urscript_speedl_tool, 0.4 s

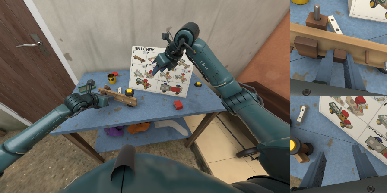R 66 247 451, -33 84 44, 80 -1 61, 46. L -212 404 420, 30 58 76, 93 0 -37, 19. Base. Head -9 43. Camera 468, 0 69 73, 100 0 0

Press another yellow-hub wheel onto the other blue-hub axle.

speedl(in_tool([-0.063, 0.262, -0.043, -0.25, 0.12, 0.34]), a=5) # right
rq_move(148) # right
speedl(in_tool([0.000, 0.000, 0.000, 0.00, 0.00, 0.00]), a=5) # left
rq_move(255) # left
set_base([0.000, 0.000, 0.000])
set_head([0.00, 0.00])
